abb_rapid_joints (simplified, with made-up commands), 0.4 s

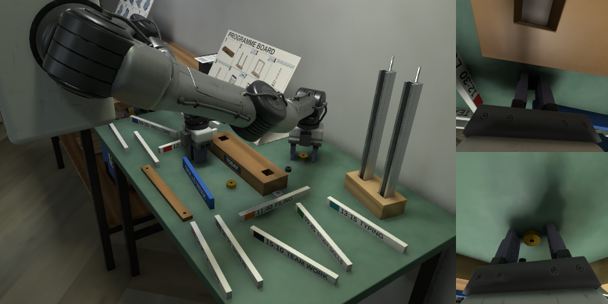R joints 59 -2 -59 31 48 -78 -16, 652 -58 733, 0 0 -100, 71 -71 0, 50. L joints 67 31 -109 111 58 -70 88, 380 101 733, 0 0 -100, 0 -100 0, 17. Torso joints 314. Camera -94 -813 1337, 46 73 -50, 85 -53 1
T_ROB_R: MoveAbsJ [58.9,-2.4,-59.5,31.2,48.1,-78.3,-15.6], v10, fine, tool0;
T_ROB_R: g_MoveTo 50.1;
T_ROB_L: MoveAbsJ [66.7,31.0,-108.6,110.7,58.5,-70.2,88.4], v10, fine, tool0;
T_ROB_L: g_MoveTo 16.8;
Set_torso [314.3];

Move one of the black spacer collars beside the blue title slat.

T_ROB_R: MoveAbsJ [58.9,-2.3,-59.5,31.4,48.1,-78.3,-15.5], v10, fine, tool0;
T_ROB_R: g_MoveTo 11.6;
T_ROB_L: g_MoveTo 33.8;
